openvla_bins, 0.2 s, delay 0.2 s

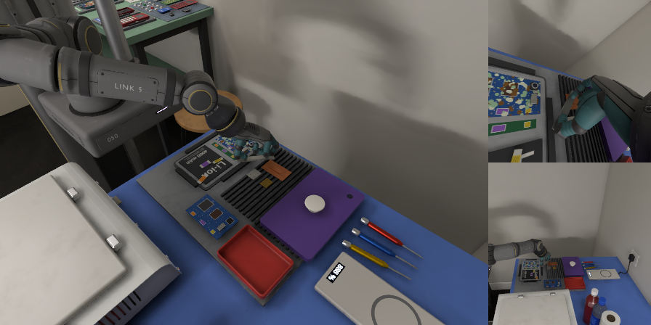R 27 -9 663, 2 70 71, 100 -8 5, 24, tips 13 14 91, 13 63 92, 6 38 53. Base. Camera 501, -3 -70 -71

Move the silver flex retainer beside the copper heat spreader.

137 125 131 129 148 148 28 128 128 128 128 128 128 128 128 128 128 128 128
